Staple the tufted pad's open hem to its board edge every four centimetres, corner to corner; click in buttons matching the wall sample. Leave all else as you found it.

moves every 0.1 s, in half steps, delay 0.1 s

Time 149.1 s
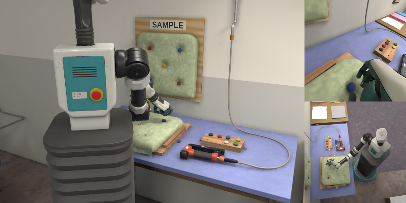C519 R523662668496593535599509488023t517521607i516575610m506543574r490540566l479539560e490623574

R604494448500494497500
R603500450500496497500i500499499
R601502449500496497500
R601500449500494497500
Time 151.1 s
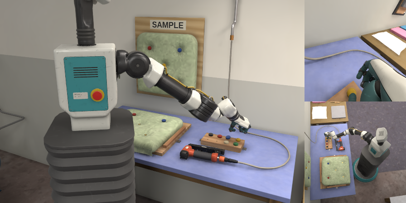C519 R623675620497594534600501505022t517521607i516573608m506543574r490540566l479539560e551606540

R493556502500500497500
R492536501
R493526500
R496512499
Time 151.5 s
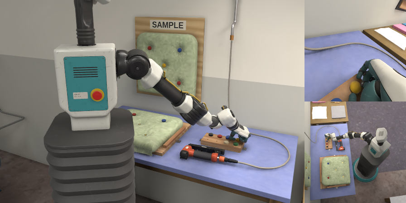C519 R623685620498594534600500505022t517521607i517573608m506543574r490540566l479539560e545611548

R494504498500500500500
Rt499500500
hold
hold
Rt500505501i501495501
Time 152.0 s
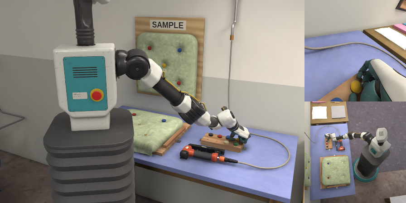C519 R623685620498594535600500505022t517521606i517572607m506543574r490540566l479539560e544611549

hold
hold
Ri500495500
Ri500495500
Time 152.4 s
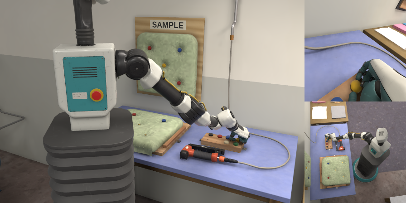C519 R623685620498594535600500505016t518524606i518567608m506543574r490540566l479539560e544611549

Rt499498500i500495500
Rt499499500i500499500
Rt499502499i500498499m500500499r500500499l500500499
Rt499504499m500500497r500500497l501500497
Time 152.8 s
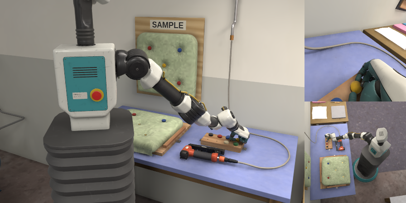C519 R623685620498594535600500505015t518523606i518564607m506543574r490540566l479539560e544611549

Rt499504500i500497499
Rt499503500m500500497r500500497
Ri501496499m500500497r500500497l501500497
hold
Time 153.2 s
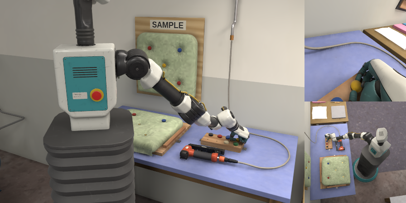C519 R623685620498594535600500505012t518527606i518564607m506543570r490540562l479539556e544611549

Rt500502500m500500497r500500497
Rm500500497l500501498
R496500499
R496490499m500500497r499501498
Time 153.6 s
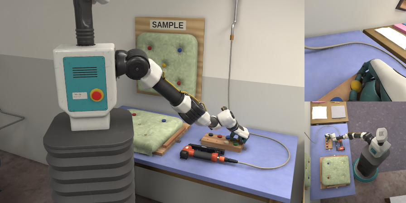C519 R623685620498594534600500505011t518528606i518564607m506543567r491540559l479540554e544611549

R496476499
R496460499i500496499m500501499l500501499
R497446498t499500499i500497499m500501501r500501500l500501500
R497424498r500501501
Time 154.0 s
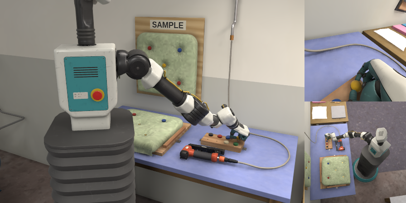C519 R623679620498594534600500505012t518527606i518564608m506544565r490541558l479541553e549608542

R493408500500498500500m500500502r500501502l500500501
R470406507500490500500l500499501
R441420516500480500500
R411452525499472502500m500500501
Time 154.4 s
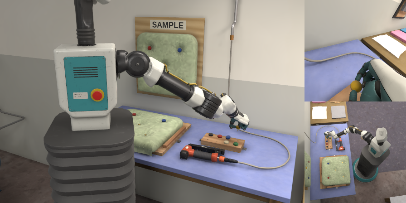C519 R617662622497594534599499512012t518527606i518564608m506544567r490542560l478540554e561593531

R394482531499466502500t500501500
R386498535499464502500t500503500i501496499m500500499r500500499l501501500
R386500535500462500500t500503499i501495498l501501499
R386502535502462501500m500500498r500500498
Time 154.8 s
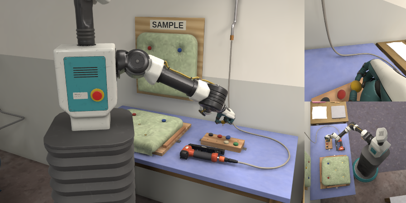C519 R595660628488594532594500535012t518527607i518564608m506544566r490542559l479541554e562591527

R388502533502462501500t500501499i500496499r500500499
R389502534499464502500m500500501r500500501l500500501
R388502536500464500500
R388502536500464500500m500500502
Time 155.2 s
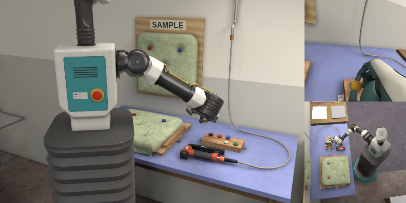C519 R572661635480594528581500558011t518527606i518564608m506544567r490542560l478541554e556601527

R386502535500462500500
R388502536500462500500
R389502534500462500500
R388502536500464500500
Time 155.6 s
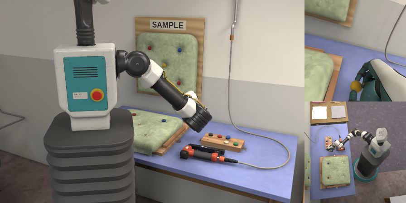C519 R550662642474594522564500577011t518527606i518564608m506544568r490542560l478541554e545615531

R386502535499464502500
R388502536500464500500
R388502536500462500500
R389502534500462500500
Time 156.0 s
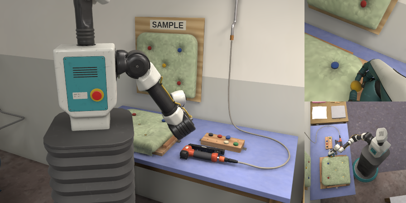C519 R527663649469594514542500591011t518527606i518564608m506544568r490542560l478541554e528626539

R388502533500462500500
R386502535500464500500
R389502534500464500500
R396500532502466501500
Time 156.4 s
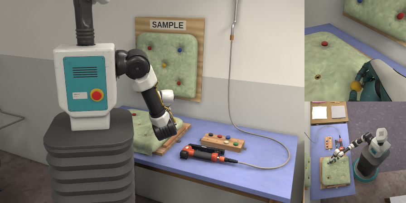C519 R504664656467594506517500599011t518527606i518564608m506544568r490542560l478541554e511631550

R410500527502470501500
R436500519500478500500
R459498512500486500500
R480498503
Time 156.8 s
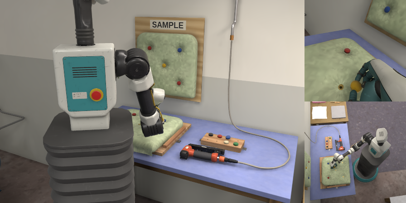C519 R489665661466594500500500600011t518527606i518564608m506544568r490542560l478541554e501631557

R493498500
hold
hold
R486498499
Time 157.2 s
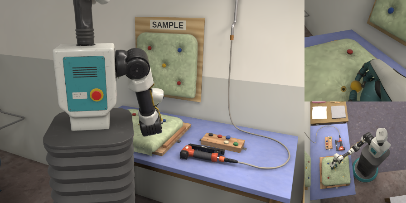C519 R489665661466594500500500600011t518527606i518564608m506544568r490542560l478541554e500631557

R473502500
R466512499
R468520499
R480526497
